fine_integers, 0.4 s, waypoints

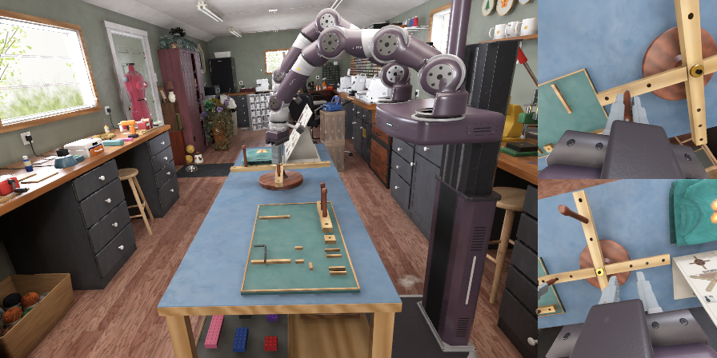R 534 -312 234, 16 0 -99, 1 -100 0, 32. L 526 -68 151, 9 -5 -99, -48 -88 0, 15. Base. Camera 466 1061 484, 8 -94 -34, -100 -6 -7
53432,-31194,23375,31298,84,2591,3179,52597,-6818,15073,30154,-7695,1579,1464,0,0,0

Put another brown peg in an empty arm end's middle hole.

53429,-31183,23381,31299,85,2592,3179,52622,-6875,13663,30153,-7698,1583,25,0,8,1
